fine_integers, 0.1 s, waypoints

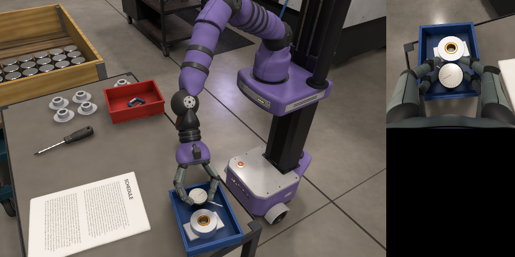R 647 390 898, 19 63 -75, 96 -29 0, 36, tips 19 -26 147, 18 25 146, -18 33 148, -18 -33 148. Camera 908 806 1555, -38 -66 -65, -86 50 0
64735,39017,89781,-20943,-15526,-7851,3561,1856,-2616,14676,1842,2546,14648,-1842,3255,14750,-1842,-3267,14757

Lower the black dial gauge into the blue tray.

64597,39201,88646,-20731,-15633,-7900,3519,1853,-2565,14684,1842,2575,14655,-1842,-748,13151,-1842,725,13163
